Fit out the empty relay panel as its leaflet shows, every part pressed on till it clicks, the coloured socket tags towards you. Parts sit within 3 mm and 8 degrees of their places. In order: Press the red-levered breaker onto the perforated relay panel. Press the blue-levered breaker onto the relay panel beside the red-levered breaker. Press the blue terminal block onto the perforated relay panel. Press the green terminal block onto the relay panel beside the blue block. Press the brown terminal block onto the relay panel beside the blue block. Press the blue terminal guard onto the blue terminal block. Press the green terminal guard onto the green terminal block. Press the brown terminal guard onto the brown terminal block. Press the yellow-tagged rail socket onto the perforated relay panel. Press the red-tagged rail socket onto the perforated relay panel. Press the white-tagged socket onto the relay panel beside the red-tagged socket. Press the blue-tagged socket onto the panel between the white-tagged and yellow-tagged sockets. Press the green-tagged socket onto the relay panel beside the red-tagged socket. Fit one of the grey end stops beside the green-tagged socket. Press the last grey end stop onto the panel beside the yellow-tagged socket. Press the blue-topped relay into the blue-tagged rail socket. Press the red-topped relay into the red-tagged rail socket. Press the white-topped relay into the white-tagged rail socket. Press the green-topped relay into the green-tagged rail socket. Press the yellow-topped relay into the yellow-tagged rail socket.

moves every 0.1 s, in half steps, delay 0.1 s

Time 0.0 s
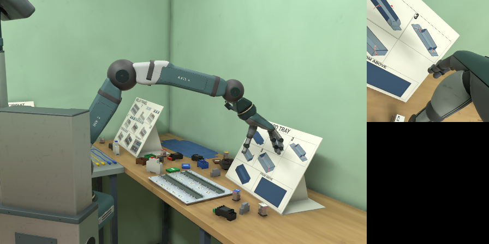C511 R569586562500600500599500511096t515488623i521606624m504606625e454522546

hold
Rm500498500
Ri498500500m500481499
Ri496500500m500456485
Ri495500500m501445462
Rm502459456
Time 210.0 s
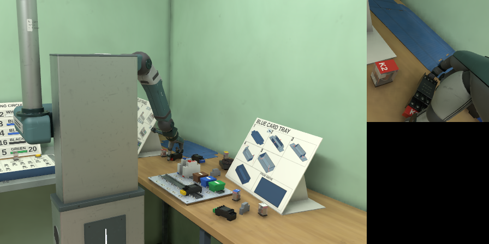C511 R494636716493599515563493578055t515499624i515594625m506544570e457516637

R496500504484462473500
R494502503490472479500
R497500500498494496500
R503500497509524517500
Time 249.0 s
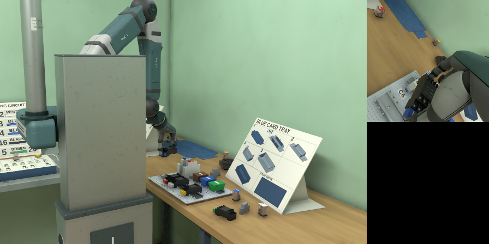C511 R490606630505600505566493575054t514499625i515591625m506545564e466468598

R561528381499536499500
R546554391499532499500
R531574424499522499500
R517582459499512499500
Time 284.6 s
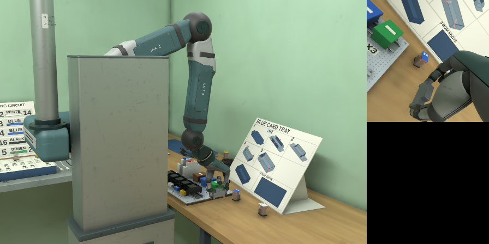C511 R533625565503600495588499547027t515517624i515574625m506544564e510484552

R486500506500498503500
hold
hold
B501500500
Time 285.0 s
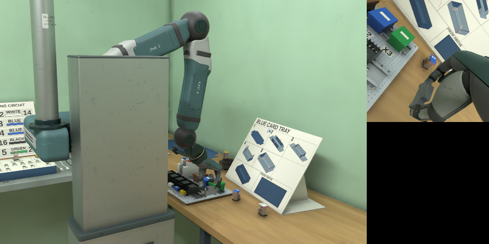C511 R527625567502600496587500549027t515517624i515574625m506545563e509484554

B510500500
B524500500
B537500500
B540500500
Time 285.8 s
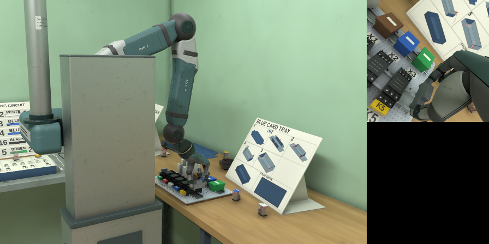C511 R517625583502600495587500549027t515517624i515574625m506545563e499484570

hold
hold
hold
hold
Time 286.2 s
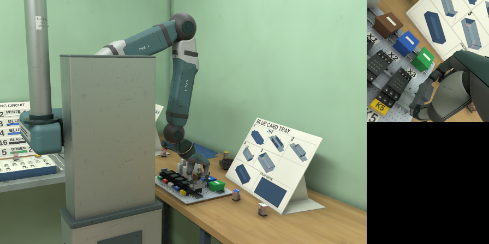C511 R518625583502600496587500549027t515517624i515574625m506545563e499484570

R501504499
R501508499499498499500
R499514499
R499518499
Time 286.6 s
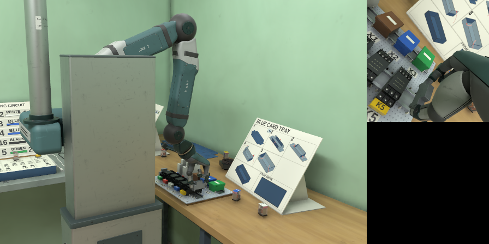C511 R518626583502600495587500550027t515517624i515574625m506545563e500485570

R500518500
R500514500
R500512500
R500512500
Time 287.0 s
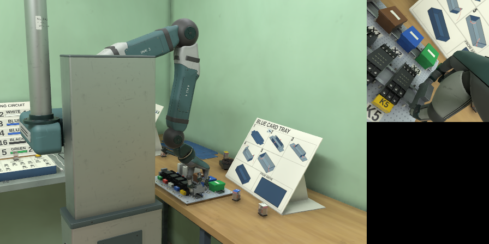C511 R518629582503600495587500550027t515517624i515574625m506545563e501489571

R500510500
R500510500
R500512500
R500516500
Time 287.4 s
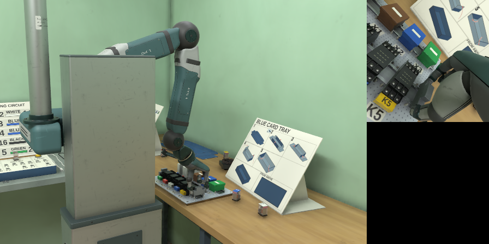C511 R518631582503600495587500550027t515517624i515574625m506545563e502491572

R500520500
R500520500
hold
hold
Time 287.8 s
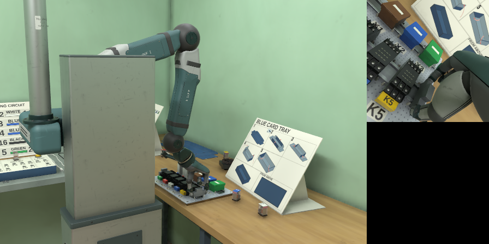C511 R518633582503600495587500550027t516517624i515574625m506545563e503493572

R500504500
R500494500
R500494500
hold
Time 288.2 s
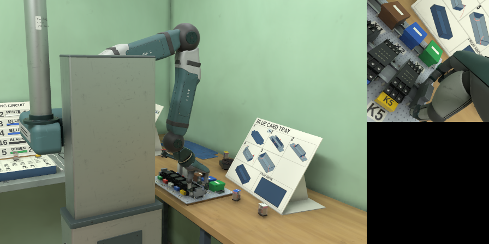C511 R518632582503600495587500550027t516517624i515574625m506545563e502492572

hold
R500500500t500511498i501489498
R500494500t500499500i500499500
R500466500t500498500i500502500
R500436500t500496500i500504500
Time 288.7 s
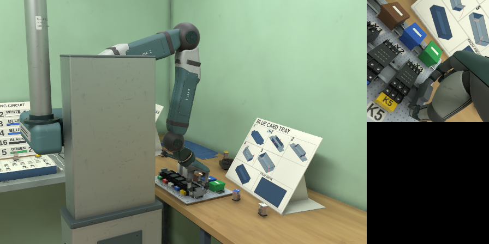C511 R518631582503600495587500550030t516515625i515575626m506545563e502492572

R500438500t500493500i500509500m500499503
R500460500t500495500i500508500m500500506
R501482501m500500506
Rm500500506
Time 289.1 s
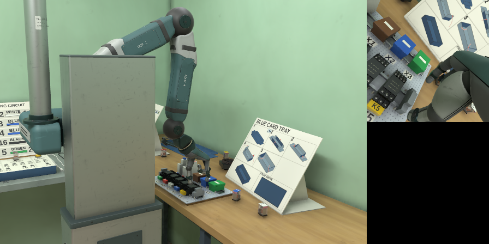C511 R518620583503600495587500550039t516510625i515583625m506544567e497480569

Rm500499505
Rm500499504
R504500501t500505500i500495500m500500503
R526498505494492494500t500510500
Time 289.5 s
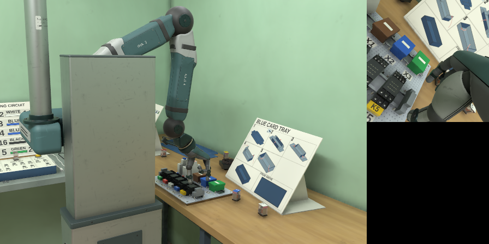C511 R518620583503600495587500550039t516509624i515584625m506543573e497479569

R554496510487482488500t500504500i500495500
R579496512481474485500t500503500i500495500
R592496514477470481500t500503500i500495500
R589494511478472482500
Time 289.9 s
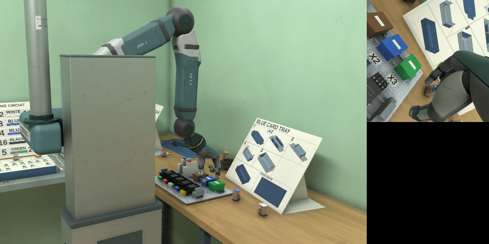C511 R532619584513598486578499563029t516516625i515577625m506544574e497479568

R579494507480476483500t500501500
R561496503486482486500t500508499i501491499m500500498
R542498502490486490500t500501500i499500500m499500500
R524498501494492494500t499500500i499502500m500500501
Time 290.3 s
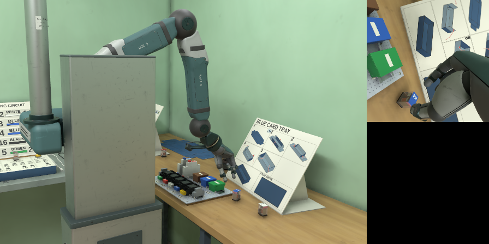C511 R548618586527593476566500575021t516521624i516570625m506544573e499481567

Rm500500501
Ri500502500
hold
R501504499
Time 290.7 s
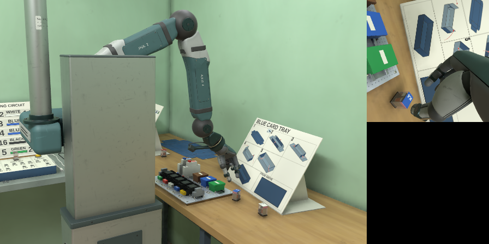C511 R550618586529592475565500576025t515519624i515574625m506544574e500482566

R510522490500504500500
R518542484500506500500
R517550488
R508550494
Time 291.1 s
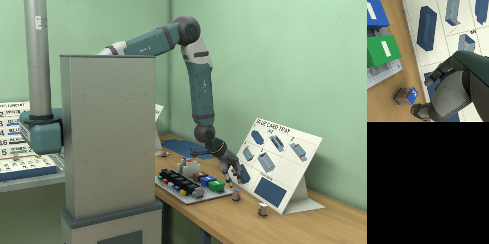C511 R552624583528593475567500575025t515519624i515574625m506544574e502487566

R503540497
R500530497
R500516500
hold
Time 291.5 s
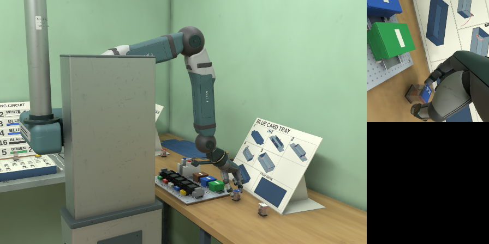C511 R553632583528592474567501574025t515519624i515574625m506544574e506495566

R500500500
hold
Rt500506500i500495500
hold
Ri500495500
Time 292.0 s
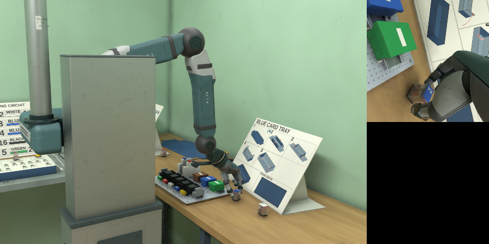C511 R553633583528592474567500574021t515522624i515572625m506544574e506496566

Rt500505500i500495500
Rt500504500i500495500
Rt500502500i500497500
Rm500500498
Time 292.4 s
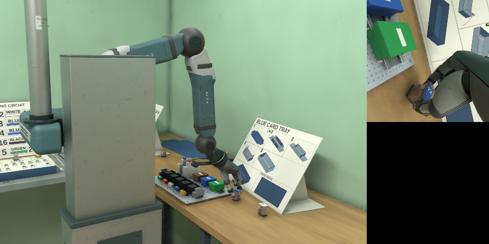C511 R553632583528592474567500574014t515527625i515568626m506544574e506496566

R500502500t500503499i500496499
R500504500501502501500m500500497
R501502499506510506500
R501502499512520511500
R503502497519530515500
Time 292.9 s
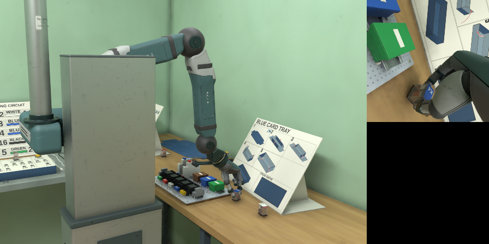C511 R553633583524594476570500571013t515527624i515567625m506544571e506496566

R506500497522536518500t501503500
R504500498520532517500
R503502497514524511500
R501502499504506501500
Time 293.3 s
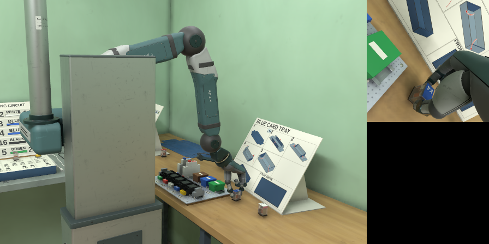C511 R553633583508599486585500552013t514527625i515567625m506544571e507495565

R499504501496492496500
R499504501494490497500
hold
R500502500499498499500
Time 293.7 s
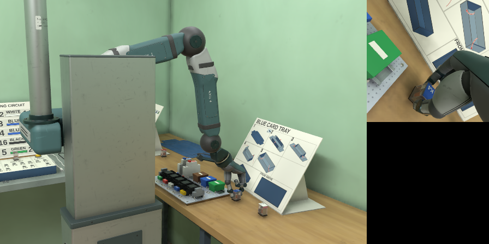C511 R553633583509598485584500554013t515527625i515567625m506544571e507495565

hold
hold
R500500500t501505499i501496499
R497496500500500500500t501512497i502490498m500500499
R490486496503506506500t502519494i503482495m500500497
